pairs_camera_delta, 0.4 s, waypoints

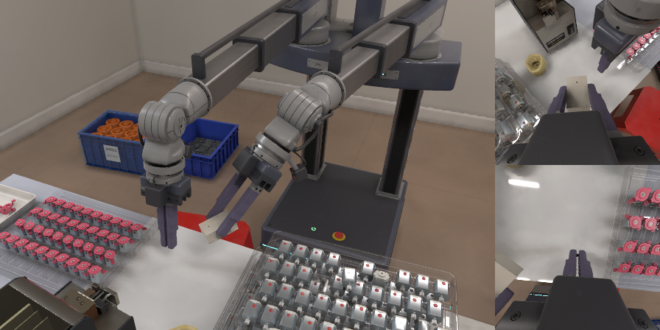R -148 142 799, -4 89 45, -92 -21 33, 4. L -51 101 746, -59 80 11, -45 -44 77, 35. Camera 1359, -1 -83 -55

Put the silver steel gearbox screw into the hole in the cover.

R: position x=-1 y=-39 z=-27 grip=-4 | L: position x=-1 y=-41 z=-27 rotation rx=-0.1 ry=-0.1 rz=+0.3 grip=-35
